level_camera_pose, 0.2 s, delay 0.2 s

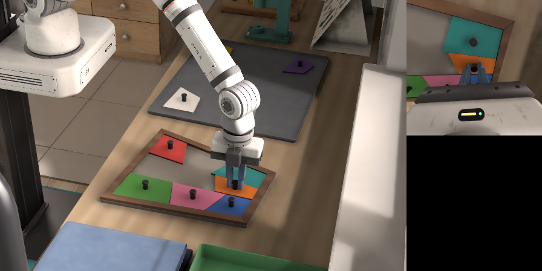R 88 953 1217, 0 100 0, 96 0 -26, 14. Base. Camera 984, 1 56 83, 100 -1 0
R522738554500600500596500474014 B500500500

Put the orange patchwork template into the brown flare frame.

R522738554500600500597500474026
